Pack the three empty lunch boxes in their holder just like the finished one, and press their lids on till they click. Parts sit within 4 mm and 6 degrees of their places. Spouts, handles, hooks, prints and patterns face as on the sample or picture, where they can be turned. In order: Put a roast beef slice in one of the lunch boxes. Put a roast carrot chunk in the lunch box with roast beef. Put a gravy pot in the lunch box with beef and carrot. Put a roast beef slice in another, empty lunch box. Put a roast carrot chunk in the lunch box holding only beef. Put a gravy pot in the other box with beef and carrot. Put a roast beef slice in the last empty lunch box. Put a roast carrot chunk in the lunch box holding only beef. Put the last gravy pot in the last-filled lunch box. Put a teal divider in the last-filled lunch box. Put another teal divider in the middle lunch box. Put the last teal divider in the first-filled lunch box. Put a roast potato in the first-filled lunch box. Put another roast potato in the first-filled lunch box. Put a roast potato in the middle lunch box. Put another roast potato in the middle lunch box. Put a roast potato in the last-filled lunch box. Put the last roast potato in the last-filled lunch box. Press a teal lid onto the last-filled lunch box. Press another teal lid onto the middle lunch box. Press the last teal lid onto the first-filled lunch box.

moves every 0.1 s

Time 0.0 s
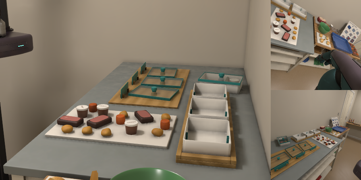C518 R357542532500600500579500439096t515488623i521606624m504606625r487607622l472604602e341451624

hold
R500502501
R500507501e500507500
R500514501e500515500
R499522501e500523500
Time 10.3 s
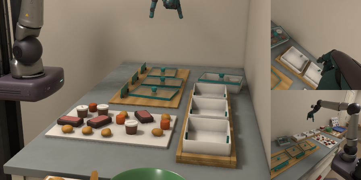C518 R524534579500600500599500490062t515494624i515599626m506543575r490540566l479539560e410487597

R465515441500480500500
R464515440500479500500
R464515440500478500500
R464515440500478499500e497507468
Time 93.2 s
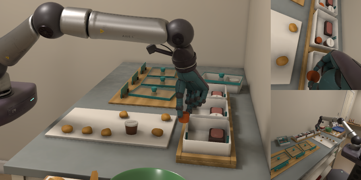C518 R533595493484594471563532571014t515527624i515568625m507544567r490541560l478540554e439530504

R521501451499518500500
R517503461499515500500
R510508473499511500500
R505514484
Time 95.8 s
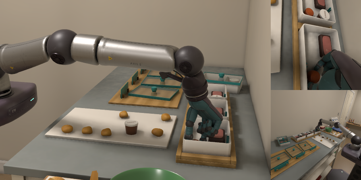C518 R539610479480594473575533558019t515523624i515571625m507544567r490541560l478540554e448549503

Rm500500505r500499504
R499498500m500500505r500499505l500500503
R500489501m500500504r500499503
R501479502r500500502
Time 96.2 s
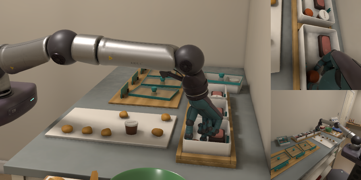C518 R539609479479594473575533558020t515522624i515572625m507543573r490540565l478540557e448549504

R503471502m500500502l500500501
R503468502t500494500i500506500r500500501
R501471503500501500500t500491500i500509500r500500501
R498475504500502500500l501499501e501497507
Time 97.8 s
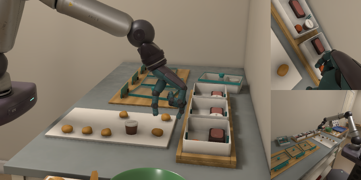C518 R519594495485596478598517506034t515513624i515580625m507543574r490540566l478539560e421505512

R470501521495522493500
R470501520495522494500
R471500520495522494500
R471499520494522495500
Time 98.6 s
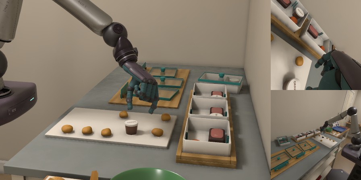C518 R500595508485595472590502456034t515513624i515580625m507543574r490540566l478539560e413492545

R478504515495518497500
R484507510496513498500
R489510507497509499500
R494509503
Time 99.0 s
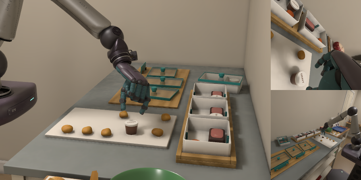C518 R496597512483594471583497444034t515513624i515580625m507543574r490540566l478539560e412492551

R497505501499502500500
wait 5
R499500499
hold
hold
R499500499
hold
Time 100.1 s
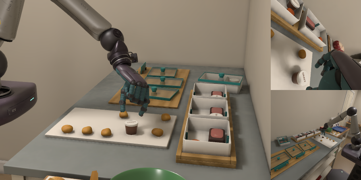C518 R495599512482594470582497443034t515513624i515580625m507543574r490540566l478539560e413492552

hold
hold
R498507501
R498514501500501499500
R498520501
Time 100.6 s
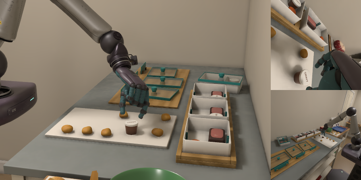C518 R495602512483594470582497442034t515513624i515580625m507543574r490540566l478539560e415493552

R499521501t500505500i500495500
R499519500
R499515500t500505500i500495500
R498509499t500504500i500495500
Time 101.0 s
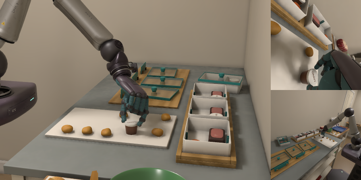C518 R495608512483594470581496442026t515518624i515575625m507543574r490540566l478539560e419495554

Rt500504500i500495500
Rt500504500
Rt500502499l501500499
Rt501505499i501494499m500500497r500500497l501501498
Rl501500497
Rt501507499i501492498m500500497r500500497
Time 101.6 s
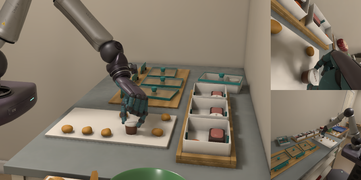C518 R495608512483594470581496442023t515520624i515573625m507543572r490540564l479539557e420496555

Rt500507499i500493499m500500497r500500497l500500497
R499494500m500500497r500500497
R500484499m500500497r500500497l500501498
R503474497501498500500
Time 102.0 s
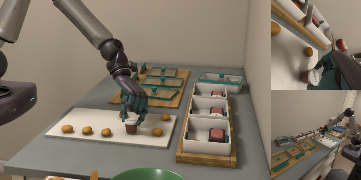C518 R495606512483594470581496442023t515520624i515572625m507544568r490540560l479540555e419495554

R508469493501495501500m500500497r500501498l500501498
R516471488502491503500
R525477483503486505500
R533481479503482506500m500501499r499501499
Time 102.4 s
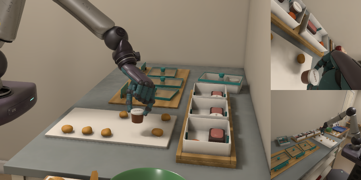C518 R501597509482594470587501452023t515520624i515572625m507544566r490541559l479540553e415493549

R538484476503479506500
R539485475503478507500
R538487474503479507500
R536489475502480506500
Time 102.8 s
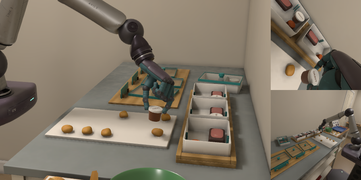C518 R513593501482594470595509471023t515520624i515572625m507544565r490541558l478540553e420496536

R534492478501481504500
R533496479501481501500
R535498477500479497500
R537499475500478495500
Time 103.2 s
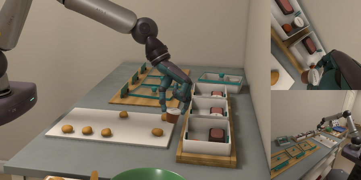C518 R525591494486593467599512493023t515520624i515572625m507544565r490541558l478540553e425503524

R538499474500477493500
R538499473501477493500
R538499473501477493500
R537499473502479493500
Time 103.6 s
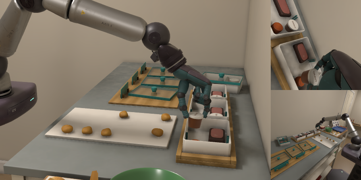C518 R541591484504594466597504523023t515520624i515572625m507544565r490541558l478540553e428513509

R535499475502480493500
R529501479502483494500
R521505483501487495500
R514511489501491497500
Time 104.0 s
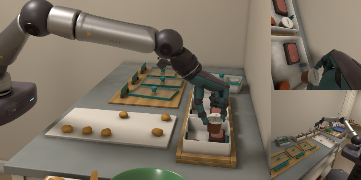C518 R551592477515594470591498541023t515520624i515572625m507544565r490541558l478540553e433528497

R507516494
R503519498
R501519500500499499500
R499516500
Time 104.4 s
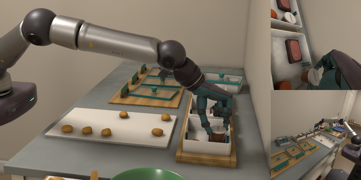C518 R552599476517594471590497544023t515520624i515572625m507544565r490541558l478540553e435534495

R499509500
hold
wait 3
R499499501
R499499502
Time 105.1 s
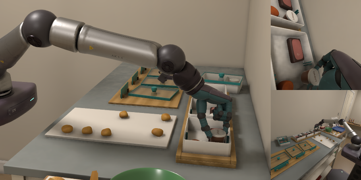C518 R552600476518594471590497544023t515520624i515572625m507544565r490541558l478540553e435535494

Rt499507499i501493499r500501500
hold
hold
R498504500
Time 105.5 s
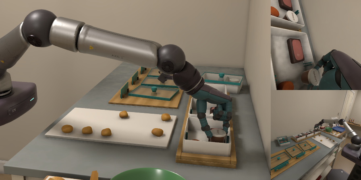C518 R552600476518594471590497544023t514520624i515572625m507544565r490542558l478540553e435534495

R498509500
R498513500499501500500
R498513500
R499512500
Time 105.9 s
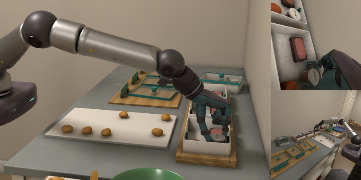C518 R552604476518594470590497543023t514520624i515572625m507544565r490542558l478540553e435535494

R499510500t501505499i501495499
R498506500t500502500i500498500
R498502500t500499500i500501500
Rt500497500i500503500
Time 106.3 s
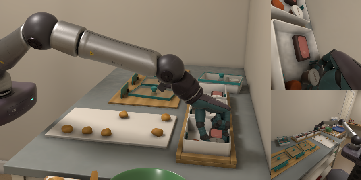C518 R552607476517594470590497543024t514519624i515573626m507544565r490542558l478540553e435536494

R498498500t500497500i500503500
R498491502
R497482504t500499500i500502500m500499503r500500502l500500502e496494499
R497477505t501500500m500500506l500499504e495492500
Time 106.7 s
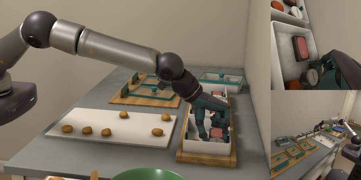C518 R552604476517594470590497543029t514516624i515576626m507544566r490542559l478540553e434535494

R497477504m500500506r500497504e496492501
R498479502m500500505r500498504l500500503e498493503
R499480501m499499504r500499504l501500502e499494504
R499486501r500501503e500497503
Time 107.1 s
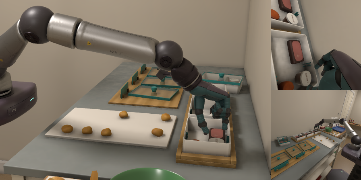C518 R551597477518594470590497543029t515517624i515577626m506544573r490540564l478540558e433532494

Rr500500502l501500501e500499502
Rl500500501
Rr500500501
hold
R499499500
Rt500499500i500501500m500500501
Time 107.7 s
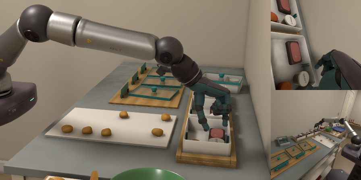C518 R551596477517594470590497543028t515517624i515577626m506543574r490540566l478540559e433531495

Rt500493501i501509501m500501511
Rt500483501i504518501m499512532
Rt500476500i505521500m499542547l501499501
Rt501478498i506520498m501556538
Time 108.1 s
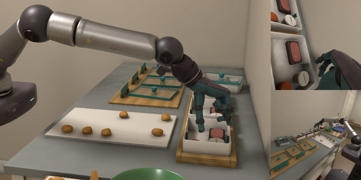C518 R551596477517594470590497543070t515497625i519598626m505566617r490540566l479539560e433531495

Ri505512498m501547519
Rm502528503
hold
Ri501501500m500505499
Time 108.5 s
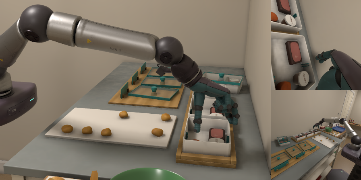C518 R551596477517594470590497543096t515488623i523606624m507605626r490540566l479539560e433531495

R497499504500498499500t500511501i500484501m500490499
R493499511500494499500
R488499520499488499500t499515501i500487500m500488500
R482499531499483500500t499512500i500489500m500488500
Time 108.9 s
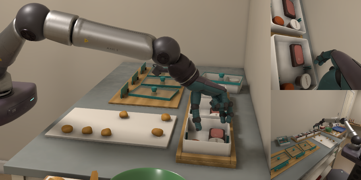C518 R550596480520593471588496548078t515500624i523590625m506595625r490540566l479539560e431530493

R478499539499479500500t500513500i500487500m500488500
R476499543499477500500t500513500i500488500m500488500
R476499544499476499500t500512500i500488500m500488500
R476500544499476499500t500510500i500488500m500488500
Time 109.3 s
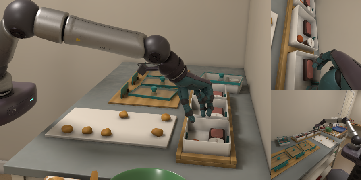C518 R542596496528593476570497571044t515517624i523574625m506577625r490540566l479539560e425528490

R475500544499475499500t500509500i500488500m500488500
R475499544499475499500t500509500i500495500m500488500
R475499545500475499500t500510500i500495500m500493500
R476499544500476499500t500504500i500496500m500495500
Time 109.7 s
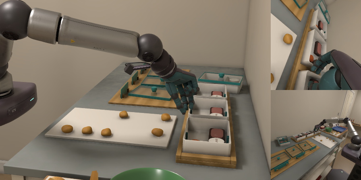C518 R534596511535592484547498588022t515528625i523564626m506565625r490540566l479539560e420528486

R476500544500476499500t500504500m500497500
R476500544499476499500t500502499l500500499
R475500544499476499500t501507498i500497499m500497499r500500498l500500498
R476499544500475499500t500502500i500499500m500499500r500499500l500501500
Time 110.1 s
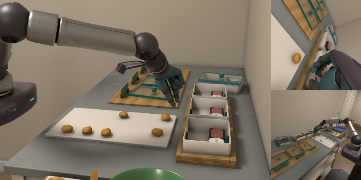C518 R527596526540591493521498598014t515532623i523560625m506562625r490540565l479539559e419529484

R476499543500475499500t500505499i500498499m500497499r500500498l500501499
R476499543500475499500r500500497l501500497
R476500543500476498500t500499500i500502500m500501500r500500501l500500501
R476500544500476498500t500497501
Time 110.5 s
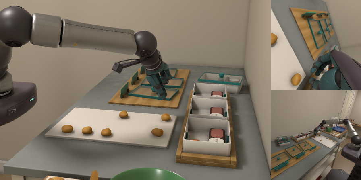C518 R519596541542591505492498600011t515534623i523560625m506561625r490540564l479539558e421532484

R477500544501476498500r500500502l500500502
R476500544501475499500r500500501
R477499543501475499500
R476499544500476499500
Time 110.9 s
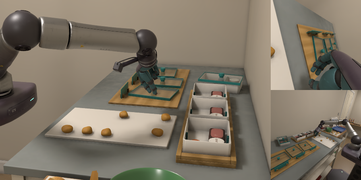C518 R512596556540590517464498593015t515532624i523562625m506562625r490540566l479539559e425535485

R477499544500476498500
R477500544501476498500
R477500543501476499500
R477499543501476499500
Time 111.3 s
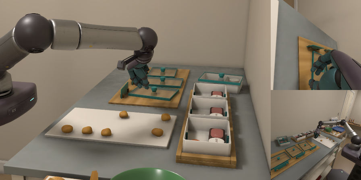C518 R504596572536589528440499580015t515532624i523562625m506562625r490540566l479539559e431537489

R477499543501475499500e524511519
R478500544501475499500e525513521
R478500544501475499500
R478499544501476499500
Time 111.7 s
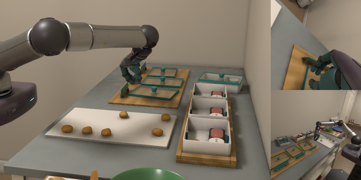C518 R497596587527588538419499559015t515532624i523562625m506562625r490540566l479539559e439540496

R477499543502476499500
R478499543502476499500
R479501541502477499500
R481503537501480499500
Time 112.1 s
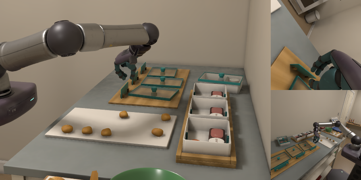C518 R490596602516587546406499535015t515532624i523562625m506562625r490540566l479539559e447543506

R485507529501484499500
R489510519501489499500
R493510511501494500500
hold
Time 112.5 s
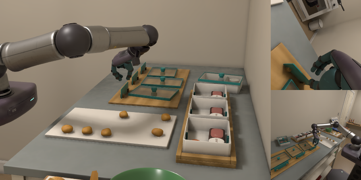C518 R486599609511587549403499523015t515532624i523562625m506562625r490540566l479539559e452546513

R498503501500499500500
hold
hold
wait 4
R498498498
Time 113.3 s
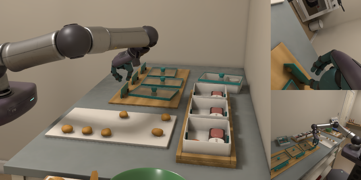C518 R486600609511587549403500522015t515532624i523562625m506562625r490540566l479539559e452546514

hold
hold
R499499499
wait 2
R500507500
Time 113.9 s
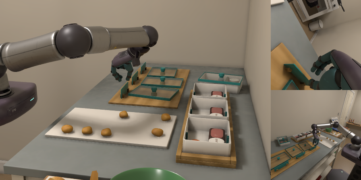C518 R486600609511587549403500522015t515532624i523562625m506562625r490540566l479539559e452546513

R500514501
R500520501
R500522500500499499500t500505500i500496500m500496500
R499519499
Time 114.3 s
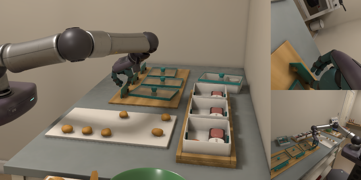C518 R486606609511587549402500522012t515534624i523560625m506560625r490540566l479539559e453549514

R499515499i500496500m500496500
Rt500504500i500496500m500495500
R499504499t500504500i500496500
Rt500504500i500496500m500495500
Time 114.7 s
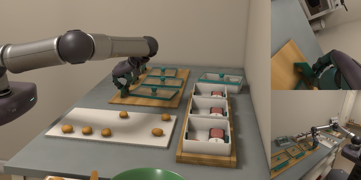C518 R486609609511587549402500521002t515538624i523555625m506555625r490540566l479539559e454551514

Ri500495500m500495500
Rt500501500m500499500
Rt501506498i500499499m500499499r500501499
Rt501512496i499498498m499497498r500500497l500500498
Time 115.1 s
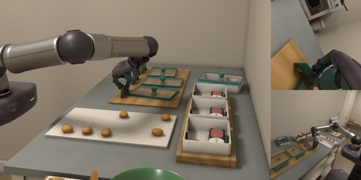C518 R486609609511587549402500521000t515539625i524554626m506554626r490540566l479539559e454551514

Rt502515495i499496498m499495497l501500497
R499495500t501513496i498495498r500500497
R499488500i499494498m500493497r500500497l501501497
R500479498501501500500r500500497
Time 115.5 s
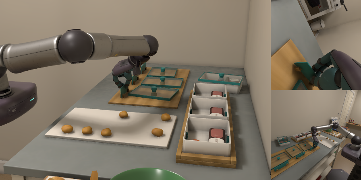C518 R487608609511587549402500522000t515540624i524554625m506554625r490540562l479540556e453550514

R501474495501502500500r500500497l500500498
R505475486500505500500r500500497l500500498
R510481475500509500500e489493481
R517487461500514500500r500501498l500501498e484496471
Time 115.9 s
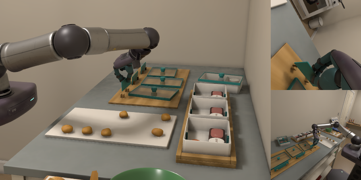C518 R489600604514587548404500528000t515540624i524554625m507554626r490540559l479540553e451546511

R523491449500519500500
R527493441500521500500
R528493438500522500500t502512495r500501499l500501499
R529494437500523500500
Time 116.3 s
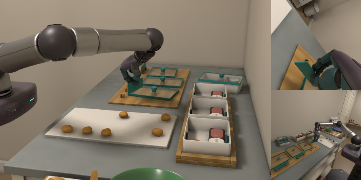C518 R499598584525587543414500550000t515540624i524554625m507554626r490541557l478541552e443545499

R529493437500523500500
R529493436500524500500r499501499l500500499
R530493437499523500500
R530493437499523500500
